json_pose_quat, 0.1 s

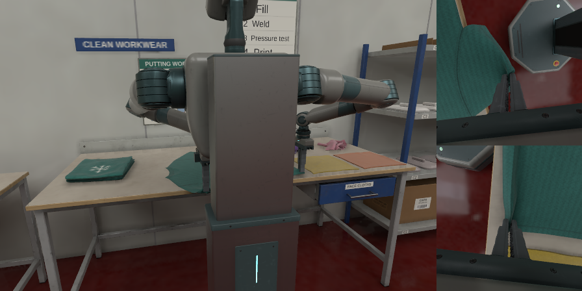R 430 -444 828, -1 0 -100, 100 3 -1, 5. L 289 67 834, 0 0 -100, -100 -3 0, 5. Base. Camera -761 202 1285, 95 -17 -24, -18 -98 -2
{"right": {"position": [0.430, -0.444, 0.828], "rotation": [0.003, -0.698, -0.716, 0.002], "gripper": 0.005}, "left": {"position": [0.289, 0.067, 0.834], "rotation": [0.001, 0.717, -0.697, -0.002], "gripper": 0.005}, "base": [0.000, 0.000, 0.000]}

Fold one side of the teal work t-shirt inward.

{"right": {"position": [0.434, -0.444, 0.835], "rotation": [0.011, -0.698, -0.716, 0.009], "gripper": 0.007}, "left": {"position": [0.301, 0.066, 0.864], "gripper": 0.007}}
